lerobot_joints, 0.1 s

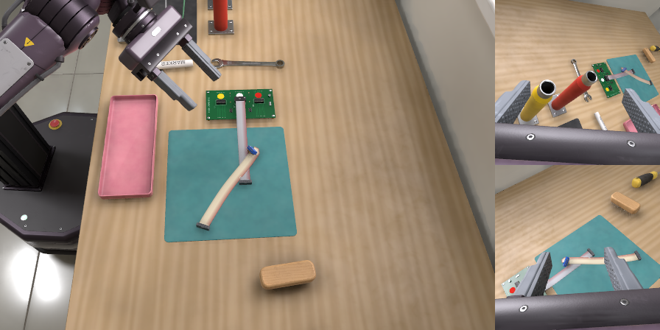R joints 28 41 -41 119 -21 -93 -88, 560 -215 197, 71 -38 -59, -47 -88 -1, 62. L joints 7 55 10 123 -67 -9 -80, 517 226 266, 63 -54 -56, -37 -84 39, 110. Torso joints 746. Camera 633 -629 693, 1 48 -87, 100 4 3
{"right_j1.pos": 28.0, "right_j2.pos": 41.2, "right_j3.pos": -40.7, "right_j4.pos": 119.2, "right_j5.pos": -21.1, "right_j6.pos": -92.5, "right_j7.pos": -88.2, "right_grip.pos": 56, "left_j1.pos": 6.6, "left_j2.pos": 55.1, "left_j3.pos": 10.3, "left_j4.pos": 122.6, "left_j5.pos": -67.1, "left_j6.pos": -8.5, "left_j7.pos": -80.1, "left_grip.pos": 100, "t1.pos": 745.8}

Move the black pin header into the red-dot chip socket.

{"right_j1.pos": 30.8, "right_j2.pos": 33.7, "right_j3.pos": -43.2, "right_j4.pos": 112.3, "right_j5.pos": -18.4, "right_j6.pos": -98.0, "right_j7.pos": -85.0, "right_grip.pos": 51, "left_j1.pos": 6.6, "left_j2.pos": 55.1, "left_j3.pos": 10.3, "left_j4.pos": 122.5, "left_j5.pos": -67.0, "left_j6.pos": -8.5, "left_j7.pos": -80.2, "left_grip.pos": 100, "t1.pos": 746.1}
